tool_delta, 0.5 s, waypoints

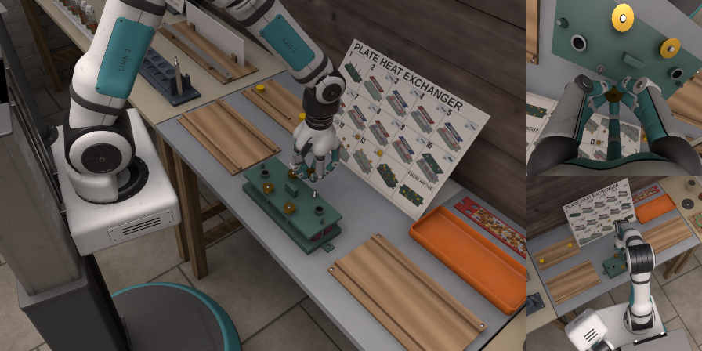R 130 771 779, -1 100 0, -17 0 99, 21, tips 0 -19 146, 17 -6 146, 11 14 146, -11 15 146, -19 -7 146. Base. Camera 886, 1 71 70, 100 -2 0

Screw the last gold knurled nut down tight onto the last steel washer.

R499463505500499487485t500508496i487502493m493491495r507490494l511503494 B500500500
